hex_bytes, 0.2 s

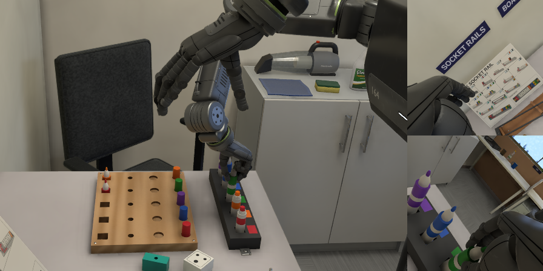R 118 619 1066, 0 100 0, 90 0 43, 14, tips 12 26 104, 20 53 105, 5 53 105, -8 34 51, -18 33 46. L 17 234 577, 0 100 0, 99 0 13, 81, tips 13 10 103, 18 -89 104, 3 -90 105, -11 -90 102, -24 -88 86. Base. Camera 720, 3 43 90, 100 -7 0

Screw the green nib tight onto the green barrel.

8028058047FF807D01FFF8058187F67FC7F27FD8017F07F58018057F17FD8007F1800800800800800800000800800800800800800800800800800800800800800800800800800
